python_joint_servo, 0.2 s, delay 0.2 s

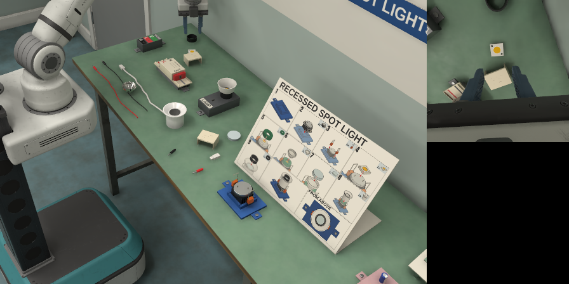R joints -9 47 79 -1 54 -50, 691 95 110, -1 -1 -100, 86 -52 0, 44. Torso joints 506. Camera -342 -1278 1086, 48 56 -67, 78 -62 4
arm.servo_j([-0.151, 0.820, 1.384, -0.009, 0.944, -0.870])
arm.gripper.move(0.044)
torso.move(0.506)

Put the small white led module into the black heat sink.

arm.servo_j([-0.163, 0.860, 1.365, -0.011, 0.913, -0.859])
